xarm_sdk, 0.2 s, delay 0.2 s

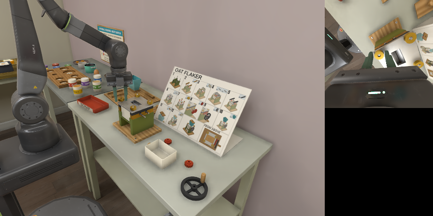R 405 -101 1023, 0 0 -100, 90 -43 0, 34. Base. Camera -20 -872 1431, 59 66 -47, 76 -65 2
arm.set_servo_cartesian([405.1, -100.6, 1022.5, 179.9, -0.2, 64.4])
arm.set_gripper_position(261)
base.move(0.0, 0.0, 0.0)

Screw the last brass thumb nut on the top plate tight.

arm.set_servo_cartesian([405.6, -100.7, 1022.4, 179.8, -0.2, 13.3])
arm.set_gripper_position(156)
base.move(0.1, -0.1, 0.0)
